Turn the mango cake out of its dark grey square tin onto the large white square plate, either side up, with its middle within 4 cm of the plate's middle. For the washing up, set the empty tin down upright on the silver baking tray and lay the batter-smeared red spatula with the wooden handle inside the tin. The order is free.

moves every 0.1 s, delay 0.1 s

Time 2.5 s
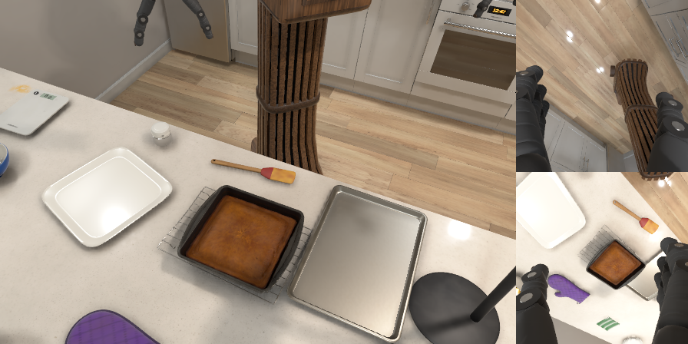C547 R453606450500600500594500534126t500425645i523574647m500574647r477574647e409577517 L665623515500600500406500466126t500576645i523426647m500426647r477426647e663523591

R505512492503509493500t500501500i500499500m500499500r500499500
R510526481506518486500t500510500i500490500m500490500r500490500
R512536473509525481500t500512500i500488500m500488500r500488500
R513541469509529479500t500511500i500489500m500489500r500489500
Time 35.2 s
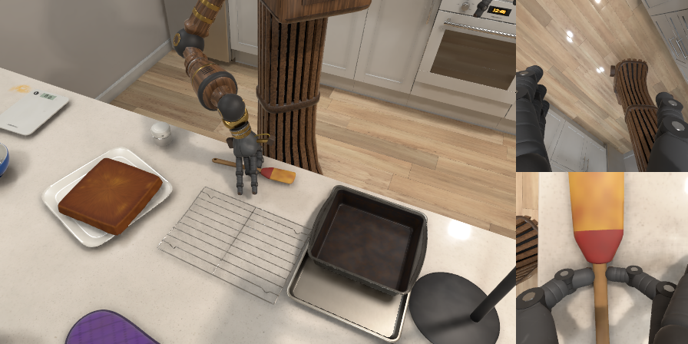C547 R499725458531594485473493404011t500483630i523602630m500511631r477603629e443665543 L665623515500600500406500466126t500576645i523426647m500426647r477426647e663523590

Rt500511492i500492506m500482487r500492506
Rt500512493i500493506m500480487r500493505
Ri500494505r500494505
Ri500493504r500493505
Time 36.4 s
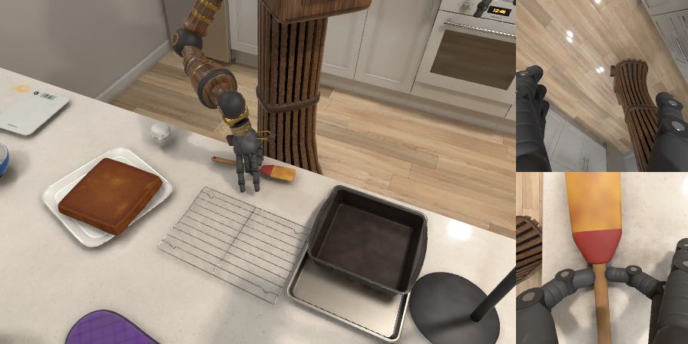C547 R499721458531594484473493404009t500484629i523588640m500511631r477588640e441664543 L665623515500600500406500466126t500576645i523426647m500426647r477426647e663523590

R500475500r500495503
R500484500r500494503
R500494500
hold
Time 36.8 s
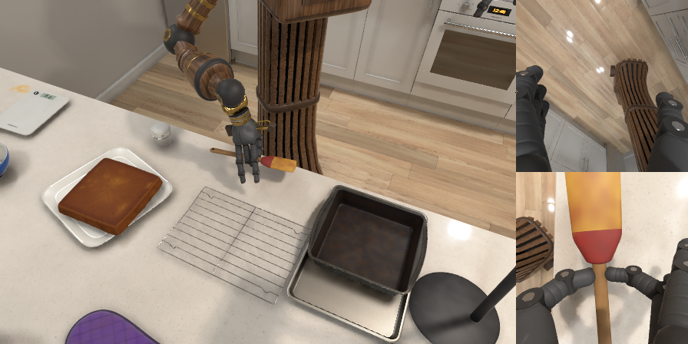C547 R499712458531594484473493404009t500484629i523589640m500511631r477583643e436660540 L665623515500600500406500466126t500576645i523426647m500426647r477426647e663523590

Rr500497501
R502498499499499500500
R509488490496498500500
R517477479492496500500
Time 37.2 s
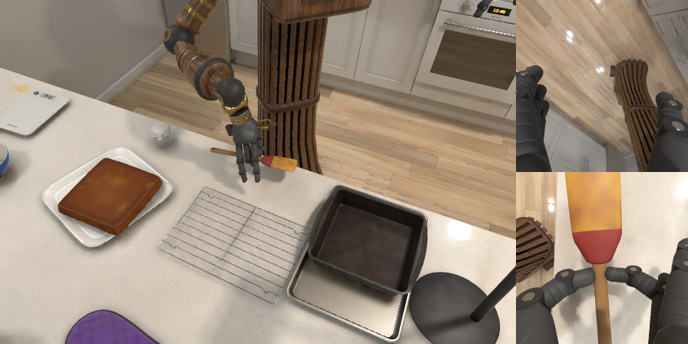C547 R500711457531594483474492404009t500484629i523589640m500511631r477578645e436660540 L665623515500600500406500466126t500576645i523426647m500426647r477426647e663523590

R524469473489494499500
R528466470487493499500
R529466469487493499500
R530467468488493498500
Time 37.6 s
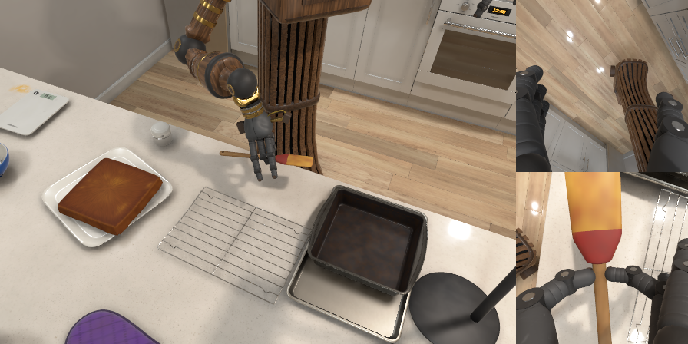C547 R511698444534589471482475405009t500484629i523589640m500511631r477577645e445665533 L665623515500600500406500466126t500576645i523426647m500426647r477426647e663523590

R531471467489493498500
R534477466490493498500
R537484465492492498500
R540491464493492498500
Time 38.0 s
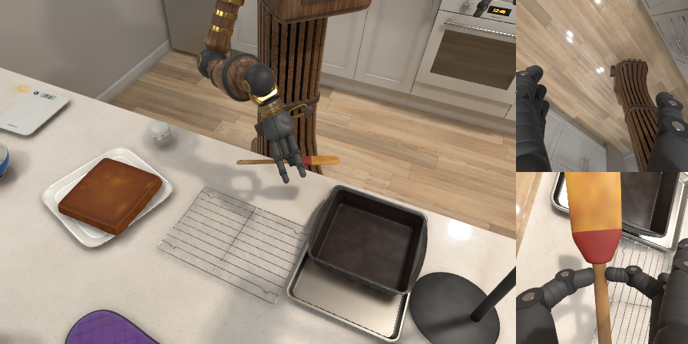C547 R525686429541583462492461408009t500484629i523589640m500511631r477577645e463671523 L665623515500600500406500466126t500576645i523426647m500426647r477426647e663523591

R542496465494492498500
R543500467495491499500
R543503468496490500500
R544507470497490500500
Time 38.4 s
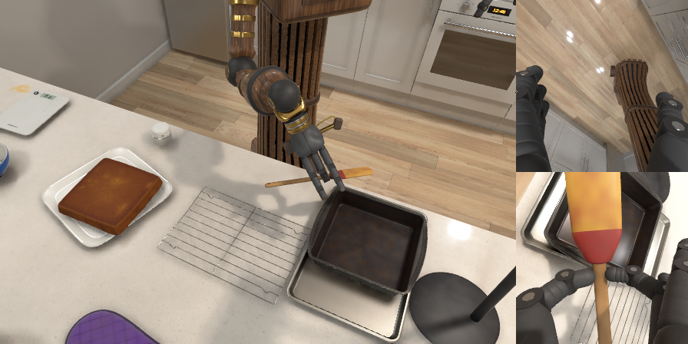C547 R542685415547579461502455411009t500484629i523589640m500511631r477577645e486671512 L665623515500600500406500466126t500576645i523426647m500426647r477426647e663523591

R544512471498491501500
R543518473498491501500
R539524476498491502500
R534528480499491502500
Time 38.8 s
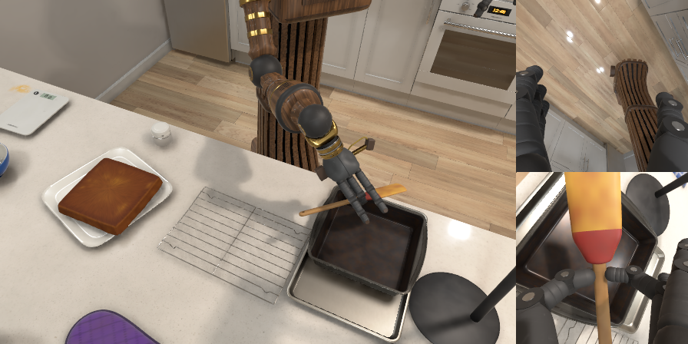C547 R564692401552579467518452414009t500484629i523589640m500511631r477577645e504664501 L665623515500600500406500466126t500576645i523426647m500426647r477426647e663523591

R527526485499492502500
R519521490499495502500
R510512495499498501500
hold
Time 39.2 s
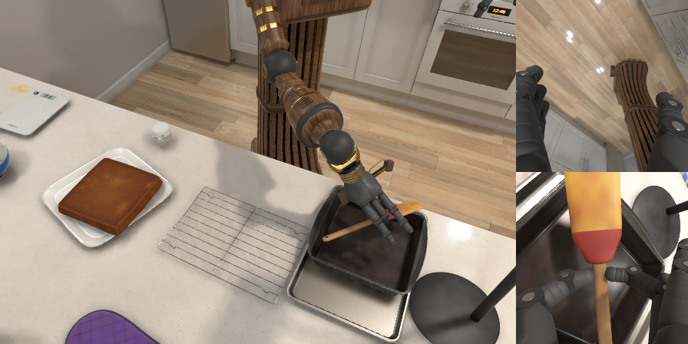C547 R575702395553580472529452417009t500484629i523589640m500511631r477577645e514655492 L665623515500600500406500466126t500576645i523426647m500426647r477426647e663523591

hold
hold
hold
hold
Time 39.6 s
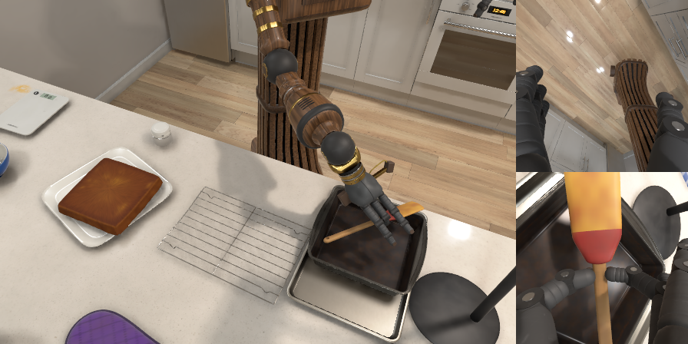C547 R575702395553580471529451417009t500484629i523589640m500511631r477577645e514654492 L665623515500600500406500466126t500576645i523426647m500426647r477426647e663523590

R498512500t500512494m500479485
R497522499
R497525499
R497523499
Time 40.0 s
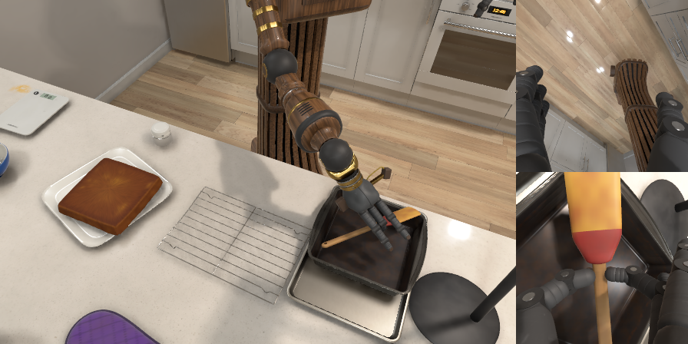C547 R575708394553580471529452417009t500484629i523589640m500511631r477577645e514654491 L665623515500600500406500466126t500576645i523426647m500426647r477426647e663523590

R497520500
R498515500
R498512500
R497514500
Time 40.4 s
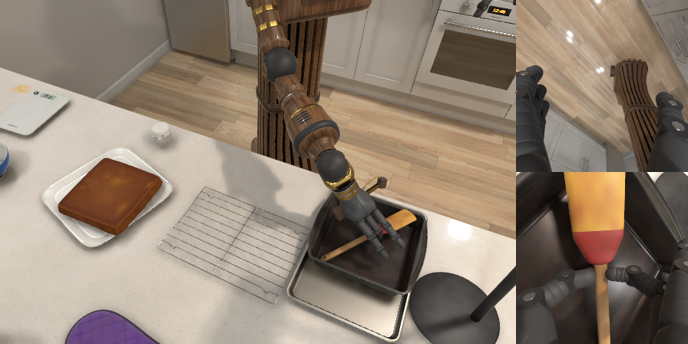C547 R574716394553580471528451417009t500485628i523589640m500511632r477577645e514652489 L665623516500600500406500466126t500576645i523426647m500426647r477426647e663523590

R499509500
R500502500
hold
hold
